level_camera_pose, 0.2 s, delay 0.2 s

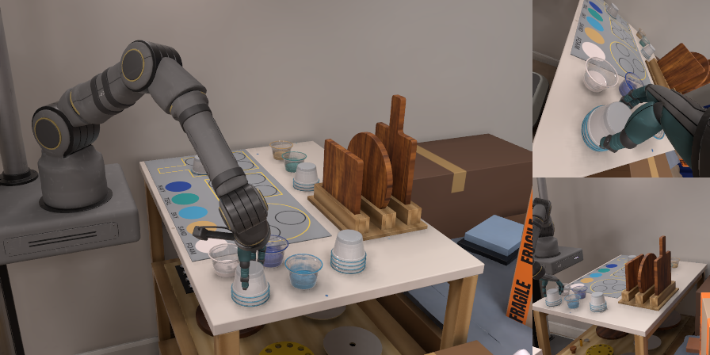R -27 567 893, -5 100 1, 27 0 96, 54, tips 13 5 105, 20 71 105, 5 71 105. Base. Camera 616, 0 38 92, 100 0 0
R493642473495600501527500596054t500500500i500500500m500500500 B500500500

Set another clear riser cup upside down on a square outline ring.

R493627478495600501526500596039t500508500i500496500m500496499
